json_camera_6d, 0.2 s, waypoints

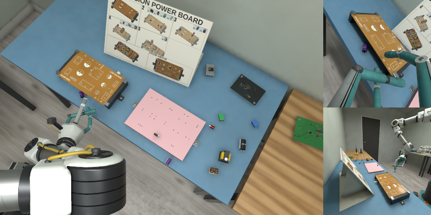R -306 -10 954, 0 -62 79, 100 -3 -3, 56, tips 0 54 154, 21 13 200, -21 12 200. Base. Camera 983, 3 -34 -94
{"arm": {"position": [-0.306, -0.010, 0.954], "rotation": [-0.043, -0.784, -0.619, 0.999, -0.033, -0.028], "gripper": 0.056, "thumb": [0.000, 0.054, 0.154], "index": [0.021, 0.013, 0.200], "middle": [-0.021, 0.012, 0.200]}, "base": [0.000, 0.000, 0.000]}

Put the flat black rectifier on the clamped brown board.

{"arm": {"position": [-0.243, 0.012, 0.949], "rotation": [-0.164, -0.883, -0.439, 0.966, -0.235, 0.110], "gripper": 0.056, "thumb": [0.000, 0.054, 0.154], "index": [0.022, 0.013, 0.200], "middle": [-0.022, 0.012, 0.200]}, "base": [0.000, 0.000, 0.000]}
